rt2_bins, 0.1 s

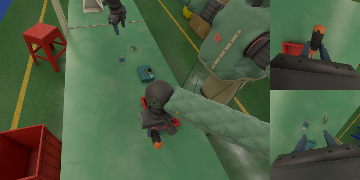R 711 -255 222, -18 -15 -97, -73 -64 24, 57. L 757 369 144, 3 18 -98, 99 -14 0, 32. Camera 918 559 718, -22 -57 -79, -94 33 2

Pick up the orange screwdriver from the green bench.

0 128 128 128 128 128 128 122 124 121 130 131 128 114 204
